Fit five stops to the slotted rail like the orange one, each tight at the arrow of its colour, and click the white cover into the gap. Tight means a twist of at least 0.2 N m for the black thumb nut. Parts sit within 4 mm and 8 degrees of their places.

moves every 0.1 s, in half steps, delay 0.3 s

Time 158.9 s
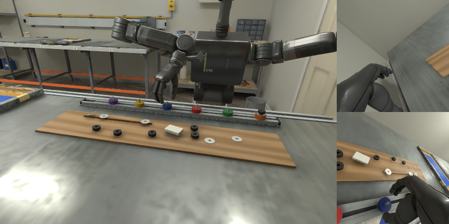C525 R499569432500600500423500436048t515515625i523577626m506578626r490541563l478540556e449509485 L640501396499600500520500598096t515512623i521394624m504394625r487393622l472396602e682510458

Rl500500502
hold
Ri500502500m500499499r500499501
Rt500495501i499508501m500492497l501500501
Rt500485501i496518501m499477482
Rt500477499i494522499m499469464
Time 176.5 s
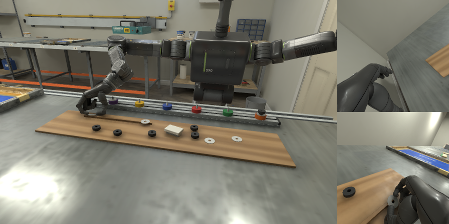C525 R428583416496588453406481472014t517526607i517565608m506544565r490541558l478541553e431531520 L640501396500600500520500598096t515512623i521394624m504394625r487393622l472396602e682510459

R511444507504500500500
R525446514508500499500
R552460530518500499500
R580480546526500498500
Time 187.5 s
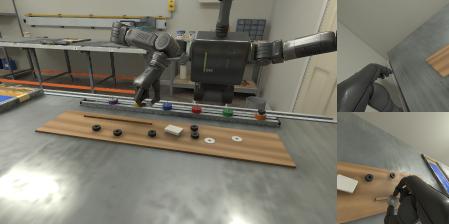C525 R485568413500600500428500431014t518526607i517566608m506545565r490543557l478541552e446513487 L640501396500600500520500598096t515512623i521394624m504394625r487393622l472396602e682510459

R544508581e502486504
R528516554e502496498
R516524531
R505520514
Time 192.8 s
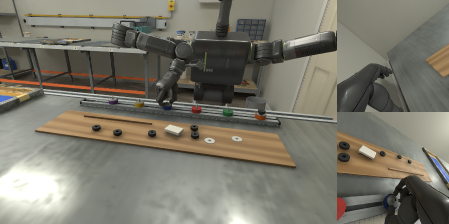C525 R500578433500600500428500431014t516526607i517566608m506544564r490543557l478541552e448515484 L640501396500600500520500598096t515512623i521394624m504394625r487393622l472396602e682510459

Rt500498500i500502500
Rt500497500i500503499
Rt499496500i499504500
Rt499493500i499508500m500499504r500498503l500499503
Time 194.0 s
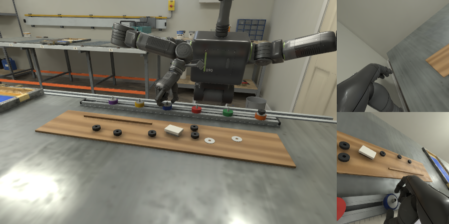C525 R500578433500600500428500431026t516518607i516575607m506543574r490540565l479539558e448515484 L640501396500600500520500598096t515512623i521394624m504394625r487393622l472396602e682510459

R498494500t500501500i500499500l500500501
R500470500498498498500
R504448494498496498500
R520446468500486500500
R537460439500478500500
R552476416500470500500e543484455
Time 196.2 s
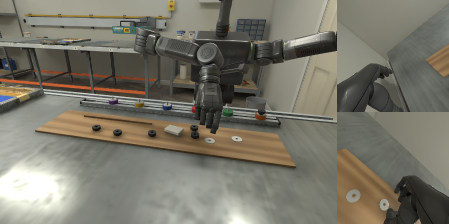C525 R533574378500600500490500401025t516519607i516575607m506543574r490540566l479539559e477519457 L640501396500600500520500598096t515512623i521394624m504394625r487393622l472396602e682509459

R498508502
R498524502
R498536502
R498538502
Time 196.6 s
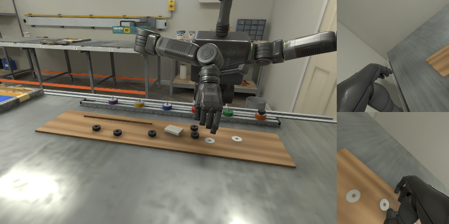C525 R534575378500600499490499401025t516519607i516575607m506543574r490540566l479539559e477519457 L640501396499600500520500598096t515512623i521394624m504394625r487393622l472396602e682509459

R498534502
R500530504
R500520504
R500508502
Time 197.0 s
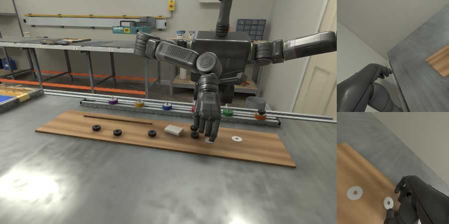C525 R533582378500600500490500401025t516519607i516575607m506543574r490540566l479539559e477523457 L640502396499600500520500598096t515512623i521394624m504394625r487393622l472396602e682509459

R498500502
hold
hold
hold
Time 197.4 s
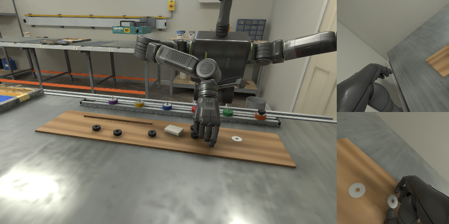C525 R534585378500600499490499401025t516519607i516575607m506543574r490540566l479539559e477525456 L640501396499600500520500598096t515512623i521394624m504394625r487393622l472396602e682509459

hold
R498498502
R498500502
hold
R498500502
R498500502
hold
R498500502502500500500
hold
Ri500501501
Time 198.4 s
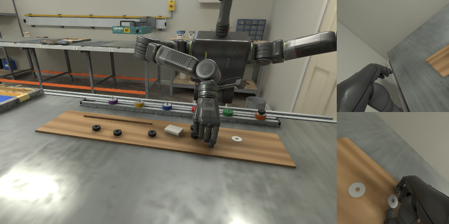C525 R533586378500600499490499401025t516519607i516574607m506543574r490540566l479539559e477525456 L640501396499600500520500598096t515512623i521394624m504394625r487393622l472396602e682509459

Rt500503500i500497501
Rt500504500i500496501
Ri501495501
Ri501495500
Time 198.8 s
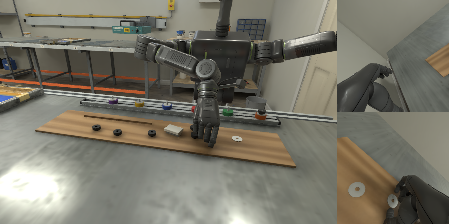C525 R533586378500600500490500401024t516520607i516574607m506543574r490540566l479539559e477525456 L640501396499600500520500598096t515512623i521394624m504394625r487393622l472396602e682509459

Ri501495500
Rt501503500i500495500
Rt501503500i500495501
Rt501504500i500496501
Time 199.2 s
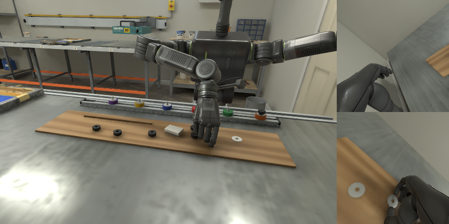C525 R533586378500600500490500401018t516523607i517569607m506543574r490540566l479539559e477525456 L640502396499600500520500598096t515512623i521394624m504394625r487393622l472396602e682509459

Rt500501499i500498499
Rt500504498i501496498m500500498r500500498l500501498
Rt500507497i502493496m500500497r500500497l501501497
Rm500500497
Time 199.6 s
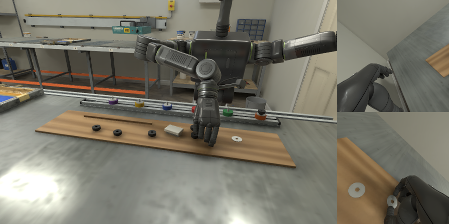C525 R533586378500600500490500401015t517524607i517566608m506543574r490540566l479539559e477525456 L640501396499600500520500598096t515512623i521394624m504394625r487393622l472396602e682509459

Rt499508497i501491497m500500497r500500497l501501498
Rm500500497r500500497l500500498
Rm500500497l500500498
Rt500508497m500500497r500500497l500500498
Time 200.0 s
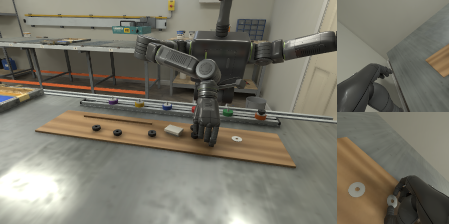C525 R533586378500600500490500401015t518525607i518567608m506543571r490540563l479540556e477525456 L640501396499600500520500598096t515512623i521394624m504394625r487393622l472396602e682509459

hold
Rm500500497r500501497l500501498
R498490502
R498474502498500500500
R498458502m500501498r499501498l500501499
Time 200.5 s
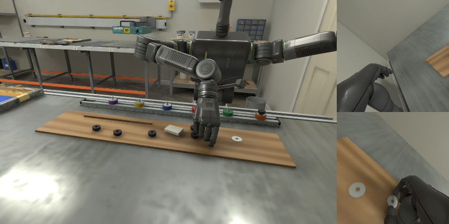C525 R534586378500600500490500401015t517525607i517566608m506543567r490540559l479540553e477525456 L640501396499600500520500598096t515512623i521394624m504394625r487393622l472396602e682509459

R500450502t499505498i501493497l500501499
R500450502t499503498i501495497r500501499
R498452504i501495498r500501500
R495454518m500500501r500501501l500500501
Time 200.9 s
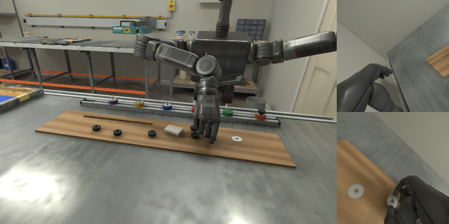C525 R533581378500600499490499401015t517525607i517566608m506544564r490541557l478541552e477522457 L640501396500600500520500598096t515512623i521394624m504394625r487393622l472396602e682509459

R491456541
R487464569
R483482592
R482496604t499503498i501493497
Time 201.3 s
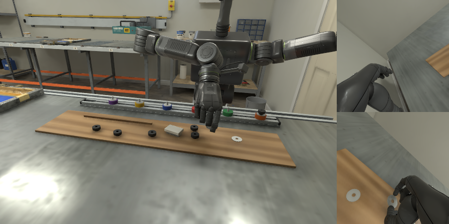C525 R533572381500600500490499401015t517525607i517567608m506544564r490542557l478542552e475517459 L640502396499600500520500598096t515512623i521394624m504394625r487393622l472396602e682509459

R480500608t499504498r500500499
R480500608t499505497i501492496m500500499l501500499
R480500608t500506497i502491496r500501499
R482502602t500507497i502490495m500501499r500501499
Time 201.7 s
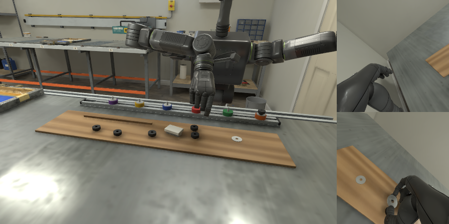C525 R530568399500600499490499401015t517525607i517567608m506544564r490542558l478542552e463514468 L640501396499600500520500598096t515512623i521394624m504394625r487393622l472396602e682509459

R483506592e467494537
R487514569t499507497e478496526
R493522541
R497520518
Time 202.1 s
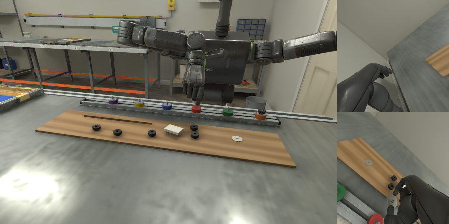C525 R526569419500600498490498401015t517525607i517567608m506545563r490543557l479542551e454513476 L640501396499600500520500598096t515512623i521394624m504394625r487393622l472396602e682510459

Rt499505498i501492497m500500499
R498502504t499502499i501494498m500499500
Rt499502498m500499501
Rr500499501l500499501
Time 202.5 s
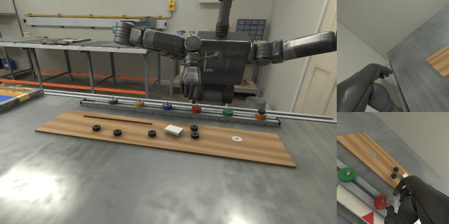C525 R525572427500600499490499401016t517525607i517567608m506545563r490543556l479542551e453514478 L640501396499600500520500598096t515512623i521394624m504394625r487393622l472396602e682510459

R500498502t499503498m500500502
R504500500
R508502499
R510502501
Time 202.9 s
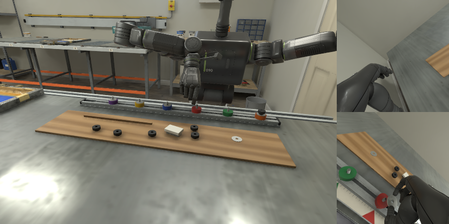C525 R525573427500600499490499401015t517525607i517567608m506544564r490542557l478541552e453514478 L640501396499600500520500598096t515512623i521394624m504394625r487393622l472396602e682510459

R510502501
R510500501
R508504501
R504508502
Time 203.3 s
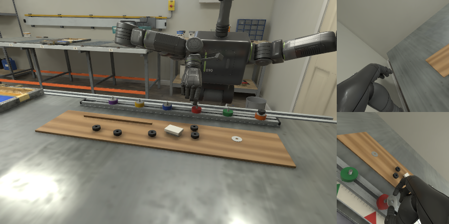C525 R527573427500600500490500401015t516525607i517567608m506545565r490542557l478541552e454514476 L640501396499600500520500598096t515512623i521394624m504394625r487393622l472396602e682510459

R502510502
R502510502
R500510502
R500510502
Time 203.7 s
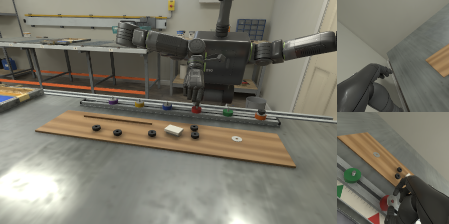C525 R528575426500600500490500401015t516525607i517567608m506545565r490542557l478541552e455515474 L640501396499600500520500598096t515512623i521394624m504394625r487393622l472396602e682510459

R498510502
R498506502
R498502502
hold
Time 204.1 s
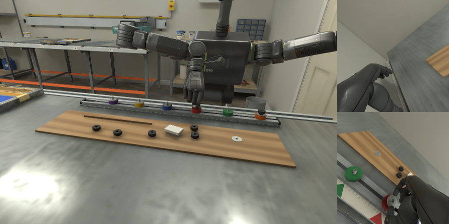C525 R529577426500600500490500401015t516525607i517567608m506545565r490542557l478541552e456516474 L640501396499600500520500598096t515512623i521394624m504394625r487393622l472396602e682510459

hold
Rt500502499i501496498
Rt500501500i500499500
Rt500499500i500501500
Rt500498500i500502500
Rt500497500i500503500
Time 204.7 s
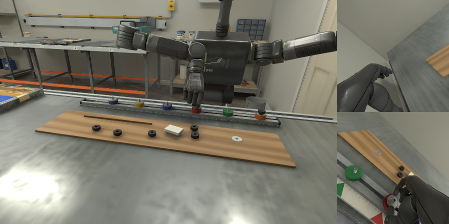C525 R529578426500600500490500401015t517525607i518567608m506545565r490542557l478541552e456517473 L640501396499600500520500598096t515512623i521394624m504394625r487393622l472396602e682510459

Rt499494500i499508500m500499504r500500502l500500502
Ri499507499m500500506l501498503
Rm500500506r500499506l501499505
Rt500499499m500500505r500500504
